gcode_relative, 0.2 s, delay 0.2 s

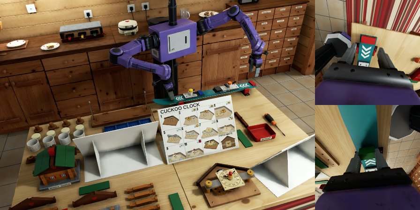R 407 -258 85, 5 20 -98, -97 26 0, 43. L 563 342 145, 0 0 -100, 97 -26 -1, 63. Base. Camera 1733 -1037 1078, -74 37 -57, 49 87 -6

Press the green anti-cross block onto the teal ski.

T1 G91 G1 X0.6 Y0.0 Z6.7 A0.0 B0.0 C0.0 S32.7
